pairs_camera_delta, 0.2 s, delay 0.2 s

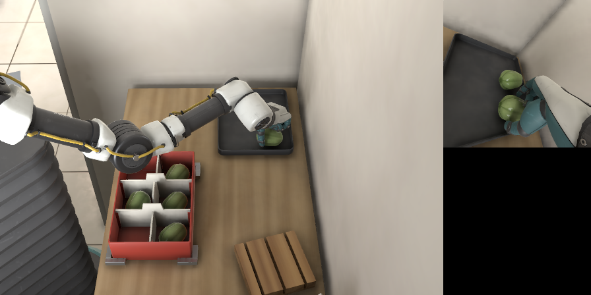R 131 -40 1508, 6 62 78, 51 -69 51, 39, tips 15 10 125, 15 84 126, 6 44 74, -10 40 66, -21 39 60. Base. Camera 1140, 0 -67 -74

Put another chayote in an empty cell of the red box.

position x=+1 y=+0 z=+1 rotation rx=+0.0 ry=+0.1 rz=-0.1 grip=-14 thumb thumb_x=+0 thumb_y=+12 thumb_z=+0 index index_x=+0 index_y=-12 index_z=+0 middle middle_x=+0 middle_y=+0 middle_z=+0 ring ring_x=+0 ring_y=+0 ring_z=+0 little little_x=+0 little_y=+0 little_z=+0 | base forward=+0 left=+0 turn_left=+0.0
